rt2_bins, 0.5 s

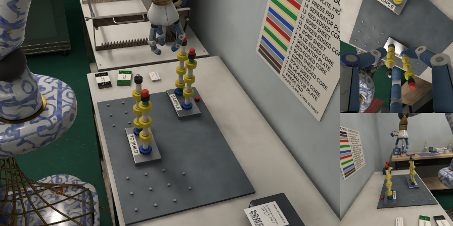R 523 2 356, 9 2 -100, 10 -99 -1, 39, tips 0 -27 147, 24 14 147, -24 14 146. Base. Camera 313 -898 913, 19 72 -67, 97 -22 4

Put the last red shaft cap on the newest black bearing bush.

0 201 178 123 122 124 187 184 128 128 128 128 128 128 128 128 128 128 128 128
